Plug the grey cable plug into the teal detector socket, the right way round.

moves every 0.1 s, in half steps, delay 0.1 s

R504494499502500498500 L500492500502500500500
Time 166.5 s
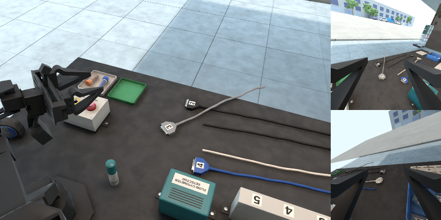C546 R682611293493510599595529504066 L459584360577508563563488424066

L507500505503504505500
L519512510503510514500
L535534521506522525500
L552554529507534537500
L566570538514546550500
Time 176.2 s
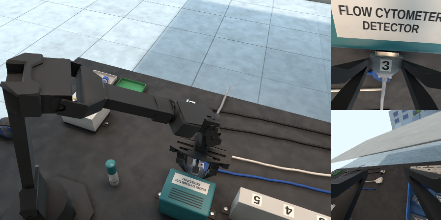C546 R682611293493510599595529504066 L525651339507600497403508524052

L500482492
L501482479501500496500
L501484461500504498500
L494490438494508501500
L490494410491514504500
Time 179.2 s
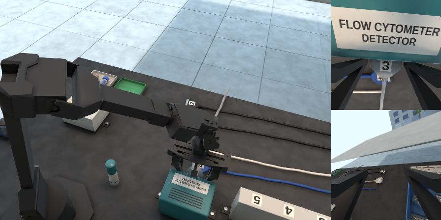C546 R682611293493510599595529504066 L524651337507600497403508523066

L512452506
L515428513
L518404523
L523384538
L523378546
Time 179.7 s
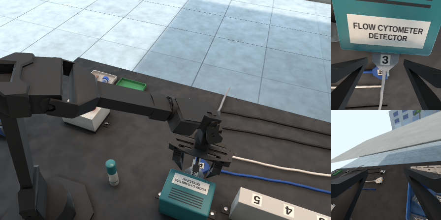C546 R682611293493510599595529504066 L525642338506600496403506523066

L523382548
L522394542
L520410534
L516428525
hold
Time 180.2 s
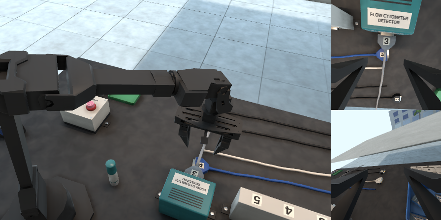C546 R682611293493510599595529504066 L527628344506600496403507523066

hold
hold
hold
hold
hold
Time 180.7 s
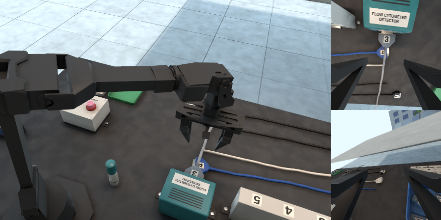C546 R682611293493510599595529504066 L528626345506600496403507523066

hold
hold
hold
hold
hold
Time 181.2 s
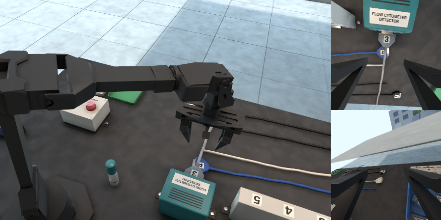C546 R682611293493510599595529504066 L528626345506600496403507523066

done
